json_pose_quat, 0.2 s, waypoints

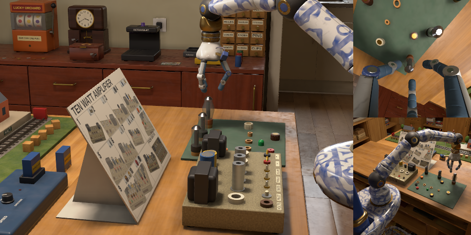R 555 -314 159, 0 1 -100, 99 11 0, 51, tips 0 -34 147, 29 17 146, -29 17 147. Base. Camera 341 1435 594, 17 -94 -30, -98 -18 0
{"arm": {"position": [0.555, -0.314, 0.159], "rotation": [0.004, -0.667, -0.745, -0.001], "gripper": 0.051, "thumb": [0.000, -0.034, 0.147], "index": [0.029, 0.017, 0.146], "middle": [-0.029, 0.017, 0.147]}, "base": [0.000, 0.000, 0.000]}

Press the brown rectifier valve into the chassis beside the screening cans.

{"arm": {"position": [0.562, -0.337, 0.148], "rotation": [-0.003, -0.684, -0.729, -0.001], "index": [0.029, 0.016, 0.146], "middle": [-0.028, 0.017, 0.147]}}
